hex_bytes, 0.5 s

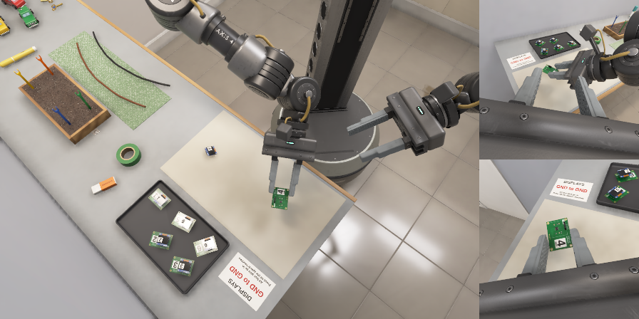R 66 642 249, -16 60 -79, -98 -3 18, 34. L 203 504 285, -89 40 -22, -19 10 98, 51. Camera 1556, -4 89 45, 100 4 0

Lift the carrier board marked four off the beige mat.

8F2850724B8D8C653DC787DF7BE8DA7CD7E182F893
